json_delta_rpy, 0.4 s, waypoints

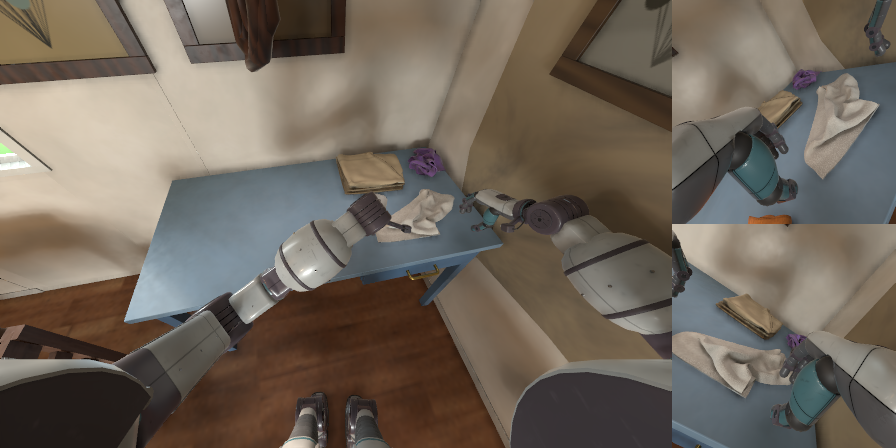R 594 -464 944, 19 5 -98, 96 21 20, 49, tips 21 23 153, 30 93 155, 5 93 154. L 585 -130 928, 12 -2 -99, -97 22 -13, 47, tips 22 -25 153, 30 -92 155, 6 -92 154. Base. Head 0 52. Camera 101 1 1542, 61 0 -79, 0 -100 0

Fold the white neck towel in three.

{"right": {"position": {"x": 0.1, "y": -0.4, "z": -0.2}, "thumb": {"thumb_x": 0.2, "thumb_y": 0.3, "thumb_z": 0.0}, "index": {"index_x": 0.0, "index_y": -0.4, "index_z": 0.0}, "middle": {"middle_x": 0.0, "middle_y": 0.1, "middle_z": 0.0}}, "left": {"position": {"x": 6.6, "y": -49.8, "z": -14.0}, "rotation": {"roll": 0.3, "pitch": 1.6, "yaw": 0.7}, "grip": 0.32, "thumb": {"thumb_x": -0.5, "thumb_y": -5.0, "thumb_z": 0.0}, "index": {"index_x": 0.0, "index_y": 5.6, "index_z": 0.0}, "middle": {"middle_x": 0.0, "middle_y": 5.7, "middle_z": 0.0}}, "base": {"forward": 0.1, "left": 0.0, "turn_left": 0.0}, "head": {"pan": 0.1, "tilt": 0.0}}
